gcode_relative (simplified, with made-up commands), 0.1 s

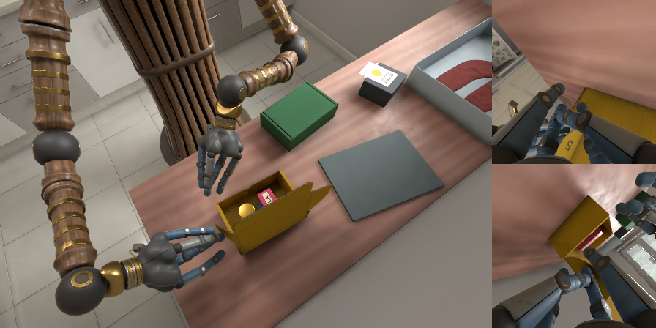R 792 -154 901, -4 81 -59, -2 59 81, 0, tips 0 26 161, 32 5 190, 0 33 189, -32 4 189. L 613 -80 859, 48 -53 -70, -48 52 -71, 0, tips 0 -27 160, 32 -6 190, -1 -36 190, -24 -3 188. Base. Camera 960 -72 1575, -44 14 -89, 43 90 -8

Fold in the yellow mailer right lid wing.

T1 G91 G1 X7.8 Y-6.0 Z-0.1
T1 M100 (middle) -0.8 -1.5 -0.1
T2 G91 G1 X-5.2 Y18.2 Z4.7 A-0.5 B0.0 C-2.5 S0.0
